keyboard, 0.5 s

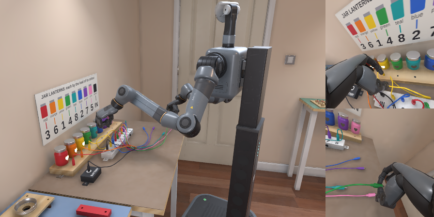R 66 533 1440, -6 99 -13, -68 5 73, 0, tips 16 35 107, 25 56 108, 6 44 64, -13 42 57. L -300 463 1106, -11 97 21, 93 2 37, 9, tips 24 -26 124, 25 -67 125, 6 -35 75, -12 -33 68. Base. Camera 617, 0 31 95, 100 -1 0

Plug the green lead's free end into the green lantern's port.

R> a76 r18 s20 k17 e4 j9 L> d61 r11 w78 i11 e17 j1
